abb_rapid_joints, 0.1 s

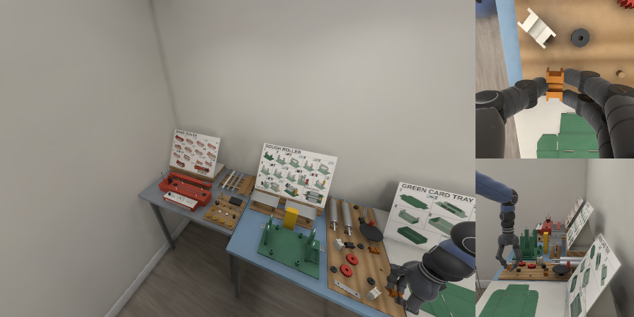R joints 97 65 -122 119 -66 -10 144, 575 -426 67, 0 0 -100, 100 -5 0, 15, tips 0 -20 176, 15 18 178, -15 19 178. Torso joints 788. Base. Camera 137 28 823, 75 35 -56, 42 -91 -1
MoveAbsJ [96.6,65.0,-121.5,119.4,-66.2,-10.1,144.2], vmax, fine, tool0;
g_MoveTo 15.2;
Set_thumb [0.0,-19.6,176.1];
Set_index [15.2,17.7,177.9];
Set_middle [-15.2,18.6,177.6];
Set_torso [787.9];
Set_base [0.0,0.0,0.0];

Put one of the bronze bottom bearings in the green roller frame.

MoveAbsJ [97.6,65.6,-120.9,120.3,-67.7,-9.3,144.6], vmax, fine, tool0;
g_MoveTo 0.4;
Set_thumb [0.0,-1.2,168.0];
Set_index [15.2,3.3,172.6];
Set_middle [-15.2,4.4,172.1];
